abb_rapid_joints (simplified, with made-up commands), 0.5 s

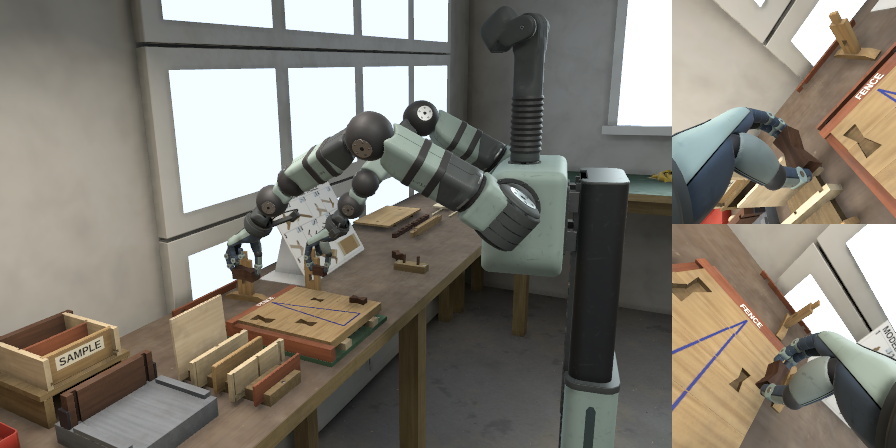R joints 127 -8 34 94 39 1 18, 569 -44 144, 0 1 -100, 99 -17 0, 28, tips 13 19 105, 20 59 105, 5 59 105, -9 36 46. L joints 129 15 22 80 17 -13 -25, 656 183 206, 1 0 -100, -99 17 -1, 52, tips 13 -9 105, 20 -73 105, 5 -73 105, -9 -36 46. Torso joints 799. Base. Camera -16 1293 642, 36 -90 -25, -93 -36 -4
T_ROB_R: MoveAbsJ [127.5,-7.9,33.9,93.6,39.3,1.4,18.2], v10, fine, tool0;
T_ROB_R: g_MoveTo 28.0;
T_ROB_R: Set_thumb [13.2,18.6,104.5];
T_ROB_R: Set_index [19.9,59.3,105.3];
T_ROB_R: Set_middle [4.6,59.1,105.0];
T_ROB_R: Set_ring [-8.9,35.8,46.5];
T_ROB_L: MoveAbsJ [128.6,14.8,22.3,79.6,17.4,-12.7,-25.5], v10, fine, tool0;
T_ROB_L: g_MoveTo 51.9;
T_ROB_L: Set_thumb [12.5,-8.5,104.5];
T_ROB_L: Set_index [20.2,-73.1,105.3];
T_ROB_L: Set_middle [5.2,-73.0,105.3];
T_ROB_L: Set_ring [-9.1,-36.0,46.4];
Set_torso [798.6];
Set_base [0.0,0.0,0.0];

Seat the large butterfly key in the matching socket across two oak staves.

T_ROB_R: MoveAbsJ [127.4,-8.1,34.0,93.4,39.3,1.3,18.2], v20, fine, tool0;
T_ROB_R: g_MoveTo 13.1;
T_ROB_R: Set_thumb [15.5,48.5,93.6];
T_ROB_R: Set_index [18.3,44.0,101.1];
T_ROB_R: Set_middle [4.3,45.2,99.0];
T_ROB_R: Set_ring [-8.9,35.8,46.4];
T_ROB_L: MoveAbsJ [128.6,15.0,22.2,79.6,17.4,-12.8,-25.6], v20, fine, tool0;
T_ROB_L: g_MoveTo 37.1;
T_ROB_L: Set_thumb [14.8,-41.3,96.7];
T_ROB_L: Set_index [19.1,-57.0,103.7];
T_ROB_L: Set_middle [4.8,-55.5,101.9];
T_ROB_L: Set_ring [-8.6,-35.6,46.7];
Set_base [0.1,0.4,0.1];
